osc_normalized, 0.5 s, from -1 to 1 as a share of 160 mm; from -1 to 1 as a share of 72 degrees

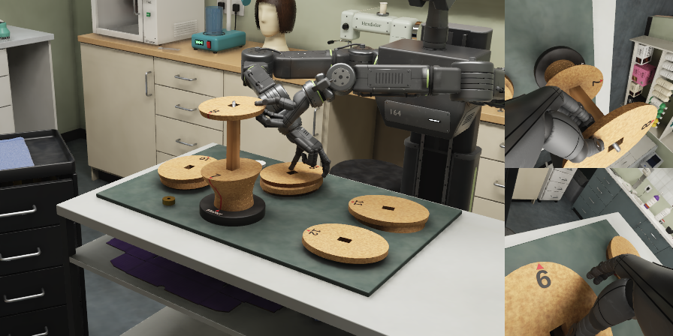R 445 -151 926, 0 -2 -100, -25 97 -2, 78, tips 13 -6 104, 20 84 106, 6 85 105, -8 33 56, -18 33 50. L 655 -166 1133, 56 -82 13, -17 4 98, 8, tips 13 -27 105, 17 -48 105, 4 -47 105, -10 -46 102, -23 -43 92. Base. Camera 1923 733 1591, -76 -54 -36, -59 81 2

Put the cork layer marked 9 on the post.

[-0.004, 0.007, -0.059, 0.003, -0.001, 0.006, -0.94, 0.000, 0.000, 0.000, 0.000, 0.000, 0.000, 0.000, 0.000, 0.000, 0.000, 0.000, 0.000, 0.000, 0.000, 0.000, 0.003, -0.001, -0.014, 0.000, 0.000, 0.000, 1.00, 0.000, 0.000, 0.000, 0.000, 0.000, 0.000, 0.004, 0.008, -0.010, -0.002, -0.009, 0.004, 0.000, 0.000, 0.000, 0.000, 0.000, 0.000]
